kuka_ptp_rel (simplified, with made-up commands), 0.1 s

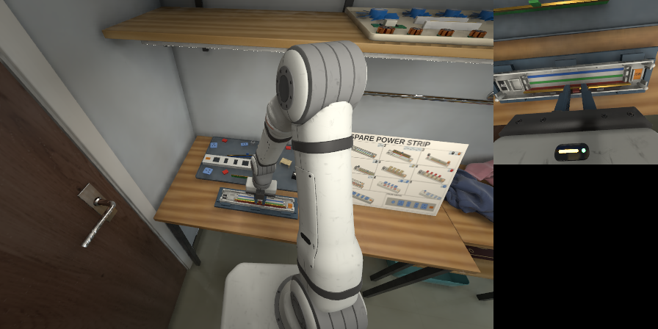R joints -18 27 133 0 21 25, 419 114 46, -1 0 -100, -13 -99 0, 20. Torso joints 456. Base. Camera 3 153 726, 67 2 -74, 4 -100 0

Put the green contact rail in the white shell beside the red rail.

PTP_REL {A1 0.00, A2 -0.26, A3 0.00, A4 0.00, A5 0.26, A6 0.00}
GRIP(26.7)
